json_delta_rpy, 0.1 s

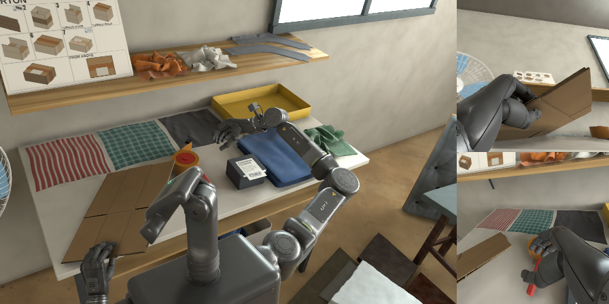R 562 -351 1022, 1 71 -71, 100 -1 0, 41, tips 15 19 125, 21 75 125, 4 75 125, -12 75 122, -28 78 109. L 409 92 871, 76 -65 -1, -26 -29 -92, 2, tips 16 -36 124, 22 -53 126, 5 -53 125, -12 -53 122, -27 -52 109. Base. Camera -346 271 1805, 65 -48 -60, -53 -84 10

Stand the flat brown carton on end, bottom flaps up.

{"left": {"position": {"x": 2.2, "y": 2.2, "z": 5.2}, "rotation": {"roll": -1.6, "pitch": 1.3, "yaw": -1.5}, "grip": 0.00}}
